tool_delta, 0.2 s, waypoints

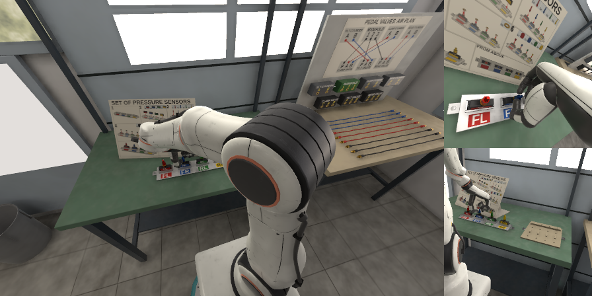R -185 577 506, 0 100 -2, 33 1 94, 7, tips 25 46 154, 25 87 157, 9 62 105, -14 57 93, -31 56 84. Base. Camera 1492, 0 70 72, 100 0 0

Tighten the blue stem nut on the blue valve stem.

R500500499499502460499t500500500i499499500m500500500r500500500l500500500 B500500500
